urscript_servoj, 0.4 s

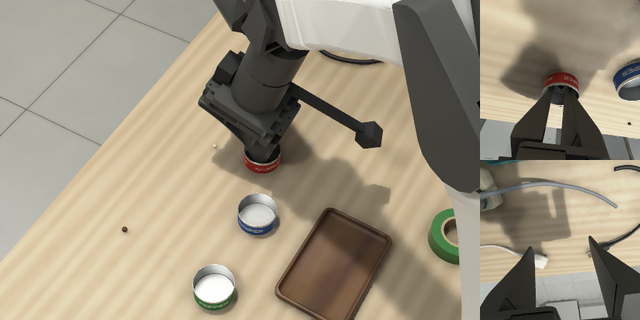R joints 1 22 78 79 89 -3, 394 -294 122, 3 2 -100, -7 100 2, 75. L joints 30 25 98 43 99 30, 401 106 15, 29 0 -96, -1 100 0, 17. Camera 178 572 691, 29 -52 -80, -87 -49 1
servoj([0.0132, 0.3847, 1.3560, 1.3730, 1.5475, -0.0548]) # right
rq_move(0) # right
servoj([0.5258, 0.4288, 1.7171, 0.7420, 1.7198, 0.5155]) # left
rq_move(197) # left

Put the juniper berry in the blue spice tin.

servoj([0.5256, 0.4286, 1.7174, 0.7407, 1.7189, 0.5157]) # left
rq_move(239) # left
